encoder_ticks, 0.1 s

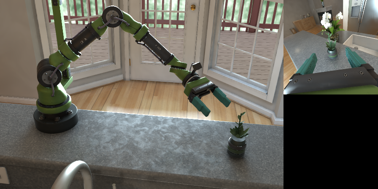R joints -26 47 -17 88 -102 54 -63, 613 -22 138, 67 -66 -34, -70 -71 0, 94. Camera 502 -977 706, -14 86 -49, 99 16 0
1751,2588,1860,3052,885,2659,1333,94

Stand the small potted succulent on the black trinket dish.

done
